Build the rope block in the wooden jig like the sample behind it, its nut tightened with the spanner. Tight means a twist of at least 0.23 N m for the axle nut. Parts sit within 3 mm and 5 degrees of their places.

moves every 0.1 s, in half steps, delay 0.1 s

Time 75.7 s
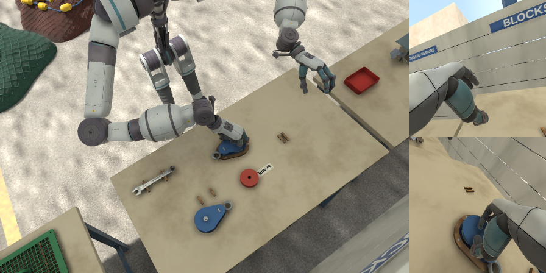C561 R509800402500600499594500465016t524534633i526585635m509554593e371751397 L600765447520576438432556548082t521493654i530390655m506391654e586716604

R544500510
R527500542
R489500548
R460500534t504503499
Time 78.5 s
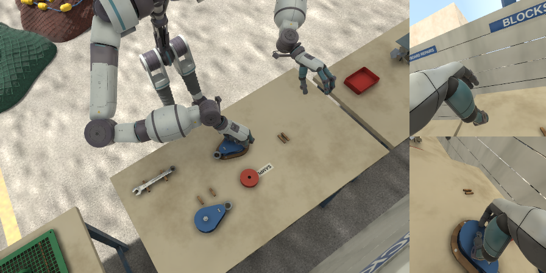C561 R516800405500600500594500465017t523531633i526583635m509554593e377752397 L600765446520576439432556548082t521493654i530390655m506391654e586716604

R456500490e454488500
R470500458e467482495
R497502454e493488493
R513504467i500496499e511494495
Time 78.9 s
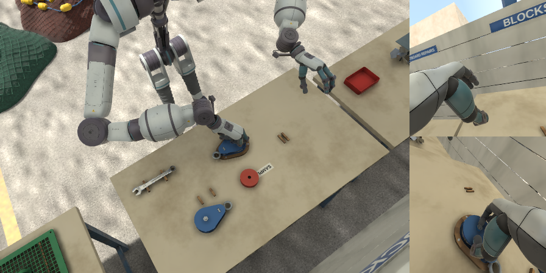C561 R509800403500600499594500465016t525533633i526585636m509554593e371751397 L600765447520576438432556548082t521493654i530390655m506391654e586716604

R516502487i500498499
hold
Ri500501500
hold
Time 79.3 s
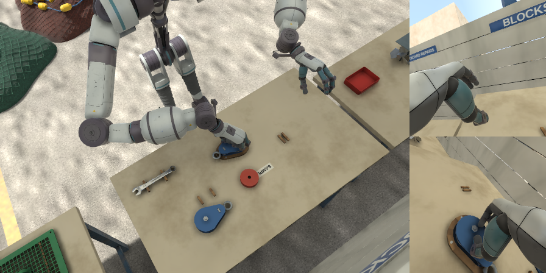C561 R511800400500600500594500465014t525534633i526582635m509554593e372750397 L600765446520576439432556548082t521493654i530390655m506391654e586716604

R501500498
R514502497
R527500499
R529500522
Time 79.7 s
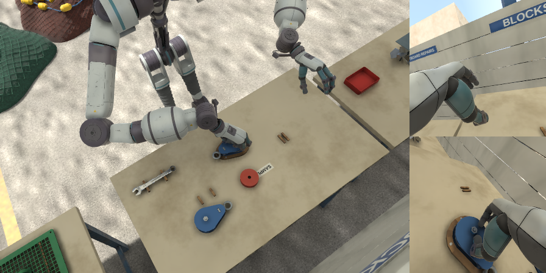C561 R513800400500600500594500465015t525533633i526583635m509554593e373751397 L600765446520576439432556548082t521493654i530390655m506391654e586716604

R520500545
R489500548
R462500535
R457500492t501501500
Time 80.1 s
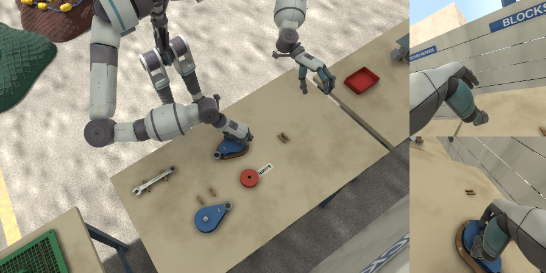C561 R513800407500600500594500465015t524533633i526583635m509554593e376753398 L600765446520576439432556548082t521493654i530390655m506391654e586716604

R473500458
R511502452e508484488
R540504467i500496499e537496489
R545502509e546510497
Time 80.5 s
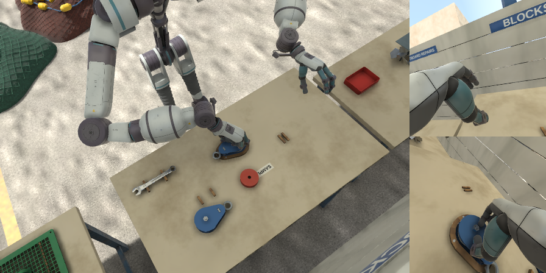C561 R512800401500600500594500465015t525534633i526583635m509554593e371751397 L600765446520576438433556548082t521493654i530390655m506391654e586716604

R527500542
R489498548
R462500535
R455500491i500501500
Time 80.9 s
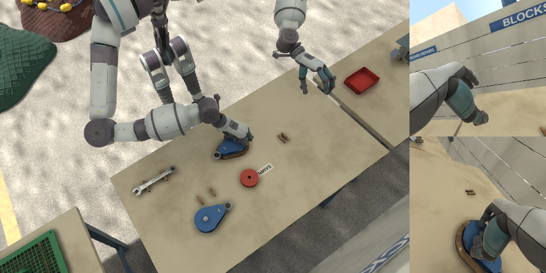C561 R513800407500600500594500465015t524533633i526582635m509554593e376753397 L600765446520576438432556548082t521493654i530390655m506391654e586716604

R473500458
R512502450
R540502467i499496499
R545500509e544508496
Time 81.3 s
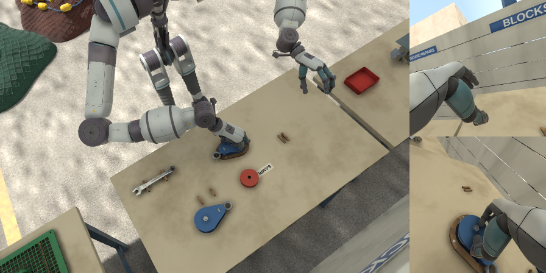C561 R512800401500600500594500465015t525534633i526583635m509554593e372751397 L600765446520576439432556548082t521493654i530390655m506391654e586716604

R527500542e529512503
R489500548i500500501e493510507
R460500534e463502509
R455500491e453488502
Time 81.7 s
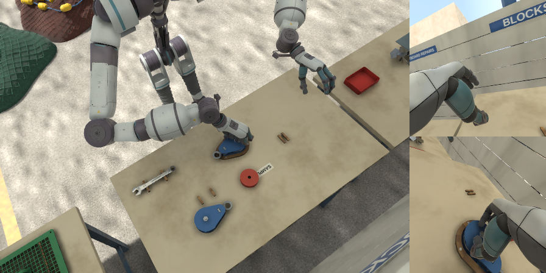C561 R514800407500600500594500465015t524533633i526583635m509554593e376753397 L600765446520576439432556548082t521493654i530390655m506391654e586716604

R473500458e467482495
R509504448e507490490
R540504467i500496498e537500492
R545502509
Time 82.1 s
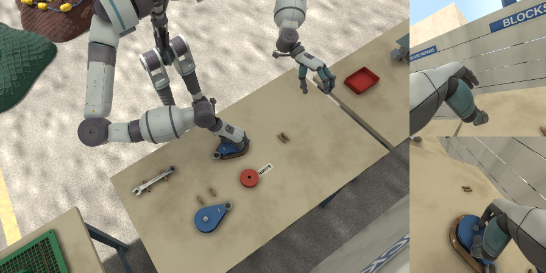C561 R512800400500600500594500465014t525534633i526582635m509554593e371750397 L599765446520576439432556548082t521493654i530390655m506391654e586716604

R527500542
R490500551
R460498534i500501501
R456500490
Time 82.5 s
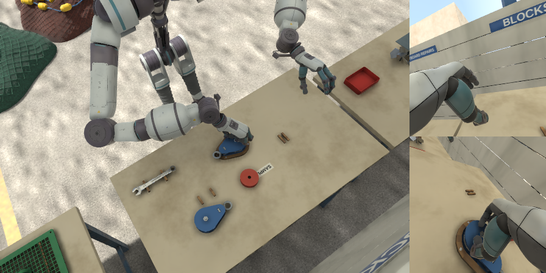C561 R514800407500600500594500465015t524533633i526582634m509554593e376753397 L600765446520576438432556548082t521493654i530390655m506391654e586716604

R473500458
R509504448
R540504467i500496499
R545502509i500498499e547508495
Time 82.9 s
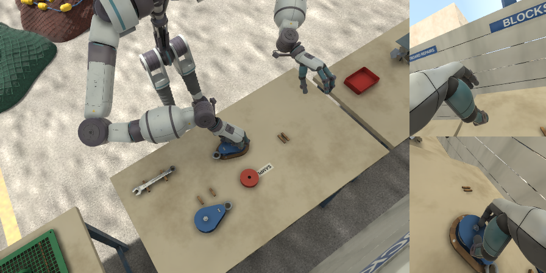C561 R512800400500600500594500465014t525534633i526583635m509554593e371751397 L600765446520576439432556548082t521493654i530390655m506391654e586716604

R527500542e529512503
R491500549e493510507
R460500534
R455502491i500501501
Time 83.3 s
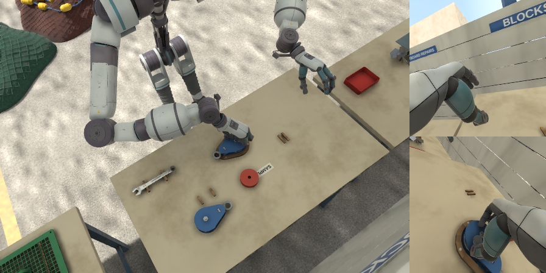C561 R514800407500600500594500465015t524533633i526582634m509554593e376753397 L600765446520576438432556548082t521493654i530390655m506391654e586716604

R473500458
R509502448
R538504465i499496499
R545502509
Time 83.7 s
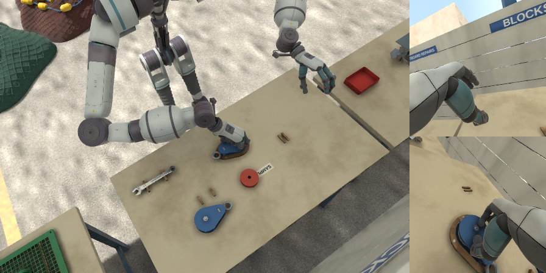C561 R512800401500600500594500465014t525534633i526583635m509554593e371751397 L600765446520576439433556548082t521493654i530390655m506391654e586716604

R528500541
R491500549e493508507
R461500532e462498506
R453500490e452486499
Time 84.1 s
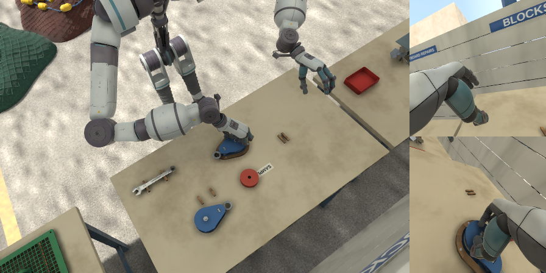C561 R514800407500600500594500465015t524533633i526582635m509554593e376753397 L600765446520576438432556548082t521493654i530390655m506391654e586716604

R470502458i500501500e467482495
R509502448e506488492
R539504464i500496499e539500493
R545502509e547512498
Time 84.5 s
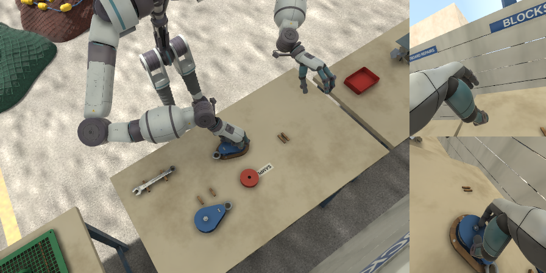C561 R512800401500600500594500465015t525534633i526583635m509554593e371750397 L600765446520576438433556548082t521493654i530390655m506391654e586716604

R527500542
R491498549
R462500535
R455500491
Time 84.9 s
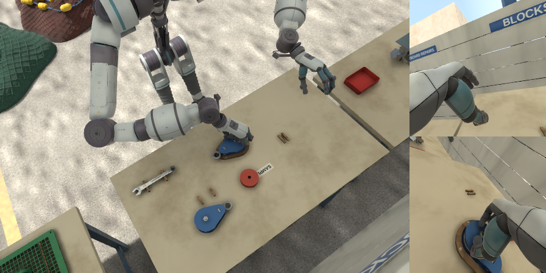C561 R514800407500600500594500465015t524533633i526582635m509554593e376753397 L600765446520576438432556548082t521493654i530390655m506391654e586716604

R470500458
R495502451
R512504462i500495499
R516502487
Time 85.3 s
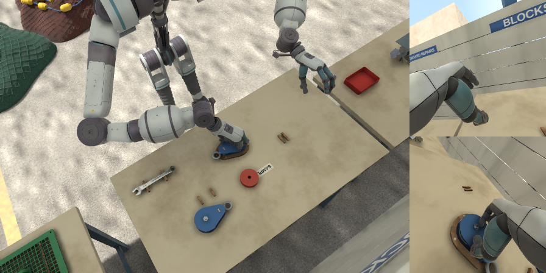C561 R510800401500600500594500465015t525534633i526583635m509554593e370750397 L600765446520576438432556548082t521493654i530390655m506391654e586716604

hold
hold
Ri500501501
hold
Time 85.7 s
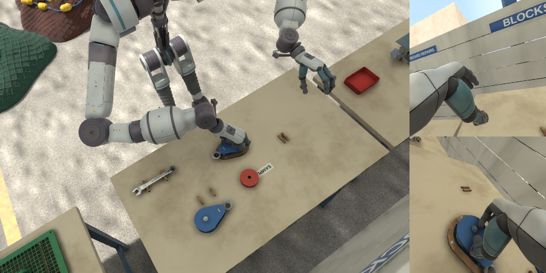C561 R511800400500600500594500465014t525534633i526582635m509554593e372751397 L600765446520576438432556548082t521493654i530390655m506391654e586716604

Ri500501500
hold
hold
R500498500 L481502492502500501500t500498500i500502500m500504500
R500494500 L459504479504502501500t500495500i500505500m500507500
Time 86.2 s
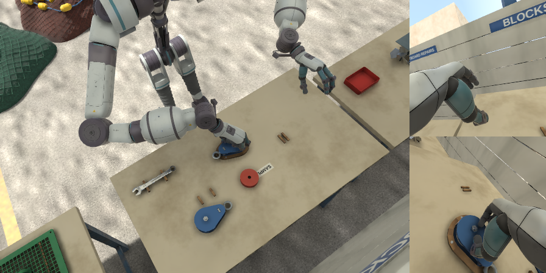C561 R511800400500600500594500465014t525534633i526582635m509554593e372751397 L600765446520576439432556548082t521493654i530390655m506391654e586716604

R501478498 L433506464507502500500t500491500i500509500m500510500
R498460496e499480487 L412508455511504502500t500490500i500510500m500511500
R488446492500502500500e490470483 L393508447513504502500t500490500i500511500m500511500
R475440488 L382508442513504502500t500491500i500511500m500511500e490594411
